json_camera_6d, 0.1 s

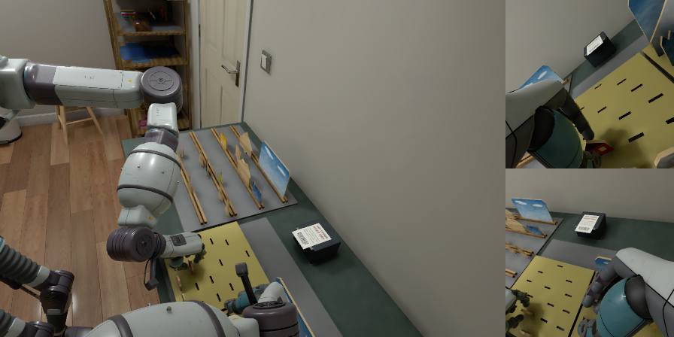R -31 296 675, -63 34 70, 74 -1 67, 19, tips 21 38 153, 30 78 154, 6 78 154. L -190 283 921, -6 63 78, -83 41 -39, 7, tips 21 -38 153, 24 -78 155, 9 -53 89. Base. Camera 881, 9 -78 -62
{"right": {"position": [-0.031, 0.296, 0.675], "rotation": [-0.234, -0.941, 0.247, 0.738, -0.007, 0.674], "gripper": 0.019, "thumb": [0.021, 0.038, 0.153], "index": [0.030, 0.078, 0.154], "middle": [0.006, 0.078, 0.154]}, "left": {"position": [-0.190, 0.283, 0.921], "rotation": [0.561, 0.665, -0.493, -0.826, 0.409, -0.388], "gripper": 0.007, "thumb": [0.021, -0.038, 0.153], "index": [0.024, -0.078, 0.155], "middle": [0.009, -0.053, 0.089]}, "base": [0.000, 0.000, 0.000]}

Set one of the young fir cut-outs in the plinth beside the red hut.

{"right": {"position": [-0.031, 0.296, 0.675], "rotation": [-0.234, -0.941, 0.247, 0.738, -0.006, 0.674], "gripper": 0.019, "thumb": [0.022, 0.038, 0.154], "index": [0.030, 0.078, 0.154], "middle": [0.006, 0.078, 0.155]}, "left": {"position": [-0.189, 0.278, 0.917], "rotation": [0.561, 0.665, -0.493, -0.826, 0.409, -0.388], "gripper": 0.008, "thumb": [0.021, -0.038, 0.153], "index": [0.023, -0.078, 0.155], "middle": [0.008, -0.054, 0.093]}, "base": [0.000, 0.000, 0.000]}
